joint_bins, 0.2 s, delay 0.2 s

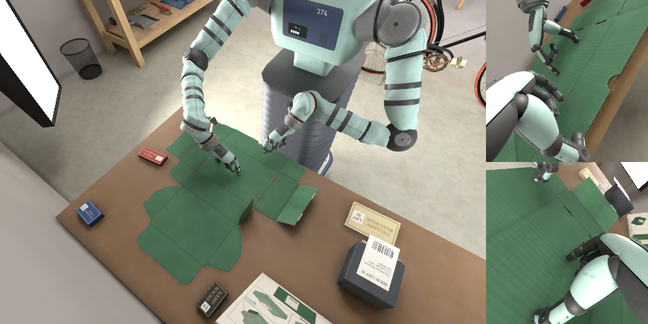R joints 53 30 -49 74 103 -74 -33, 504 -45 13, 0 2 -100, 0 100 2, 54, tips 15 -7 102, 13 82 106, 5 37 63. L joints 33 36 -67 127 23 -96 92, 359 47 20, 18 -1 -98, -92 36 -17, 32, tips 12 -9 91, 13 -70 91, 5 -37 62. Torso joints 247. Base. Camera 850 299 761, -44 -35 -83, -57 82 -5

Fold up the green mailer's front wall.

128 128 128 128 128 128 128 162 128 128 128 128 129 128 128 128 128 129 127 127 122 126 134 127 100 128 128 128 128 128 128 128 128 128 128 128 128 128
